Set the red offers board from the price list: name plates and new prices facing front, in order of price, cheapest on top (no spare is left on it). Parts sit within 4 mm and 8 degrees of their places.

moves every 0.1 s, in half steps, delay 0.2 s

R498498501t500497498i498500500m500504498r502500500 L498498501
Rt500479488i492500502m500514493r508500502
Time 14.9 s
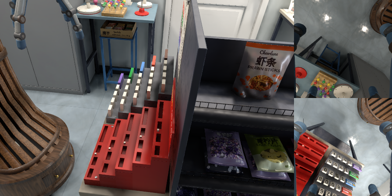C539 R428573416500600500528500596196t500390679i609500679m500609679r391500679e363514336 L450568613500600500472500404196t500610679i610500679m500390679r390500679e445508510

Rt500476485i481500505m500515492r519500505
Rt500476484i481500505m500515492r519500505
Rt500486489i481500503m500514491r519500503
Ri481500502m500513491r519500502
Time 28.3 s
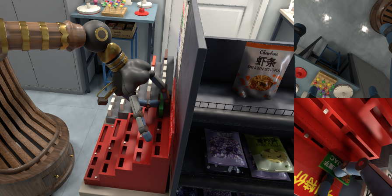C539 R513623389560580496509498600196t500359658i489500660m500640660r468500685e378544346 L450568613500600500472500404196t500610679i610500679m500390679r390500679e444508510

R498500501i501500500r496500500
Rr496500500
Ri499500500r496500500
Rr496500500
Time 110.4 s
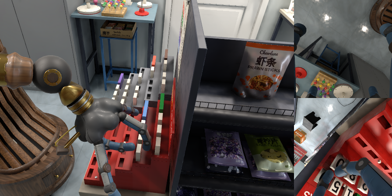C539 R496627349560580494509500600196t500358658i489500660m500640660r455500680e355541331 L450568613500600500472500404196t500610679i610500679m500390679r390500679e444508510

R478494587i501500500
R479512599
R478520604e524526515
R478520602e527522516
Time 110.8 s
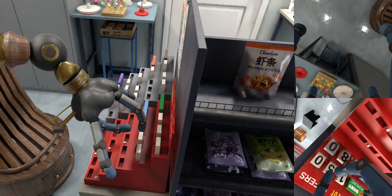C539 R491621364560580494509500600196t500358658i490500660m500640660r455500679e355539331 L450568613500600500472500404196t500610679i610500679m500390679r390500679e444508510

R478522602e530528519
R478522604e534532522
R478520602e537536527
R478520602e538536529
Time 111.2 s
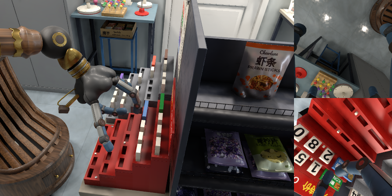C539 R487626386560580494509500600196t500358658i490500660m500640660r455500679e361545334 L450568613500600500472500404196t500610679i610500679m500390679r390500679e445508510

R478522602e541534532
R478520602e542532534
R478520602e543534537
R477520600e545536543
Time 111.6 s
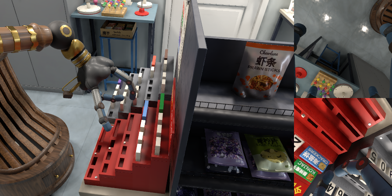C539 R483630405560580494509500600196t500358658i490500660m500640660r455500679e367550339 L450568613500600500472500404196t500610679i610500679m500390679r390500679e445508510

R476522603e547536547
R477522600e549534552
R477522600e548534557
R477520600e548534561
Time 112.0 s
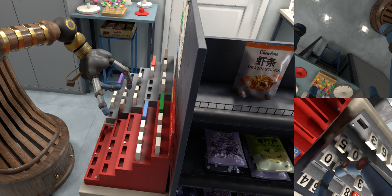C539 R477636430560580494509500600196t500358658i490500660m500640660r455500679e379560351 L450568613500600500472500404196t500610679i610500679m500390679r390500679e445508510

R477520600e547534564
R477520600e546534568
R477520600e543532572
R478524597e539532573
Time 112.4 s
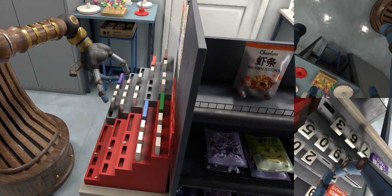C539 R473641452560580494509500600196t500358658i490500660m500640660r455500679e389567365 L450568613500600500472500404196t500610679i610500679m500390679r390500679e444508510

R484538578e528534564
R489552557e515538552
R498556529e503532533
R503552508e495526515
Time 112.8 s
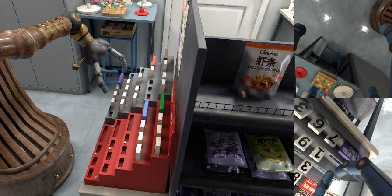C539 R469648471560580494509501600196t500358658i490500660m500640660r455500679e396575379 L450568614500600500472500404196t500610679i610500679m500390679r390500679e445508510

R505538496e493518505
R503526497e494512502
R501510497
R499500498
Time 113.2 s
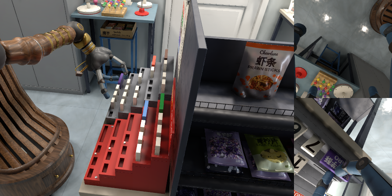C539 R470659474560580494509501600196t500358658i490500660m500640660r455500679e395579382 L450568613500600500472500404196t500610679i610500679m500390679r390500679e444508510

hold
hold
hold
hold
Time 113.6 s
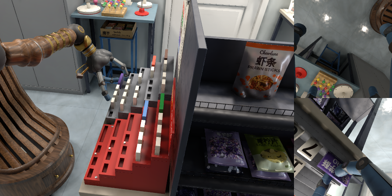C539 R471660474560580494509500600196t500358658i490500660m500640660r455500679e395579382 L450568613500600500472500404196t500610679i610500679m500390679r390500679e445508510

hold
R499500496
hold
R497498497
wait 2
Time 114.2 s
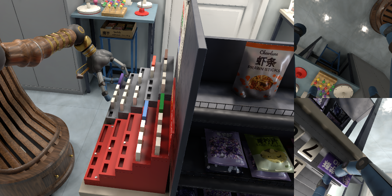C539 R471660473560580494509500600196t500358658i490500660m500640660r455500679e394579382 L450568613500600500472500404196t500610679i610500679m500390679r390500679e445508510

Rr504500501
hold
Rr504500501
Rr504500501
Rr504500501
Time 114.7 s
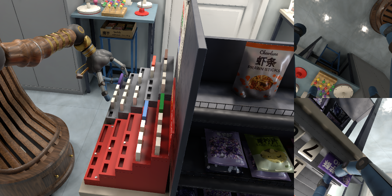C539 R471660473560580494509500600196t500358658i490500660m500640660r458500680e394579382 L450568613500600500472500404196t500610679i610500679m500390679r390500679e445508510

Rr504500501
Rr504500501
Rr504500501
Rr504500500
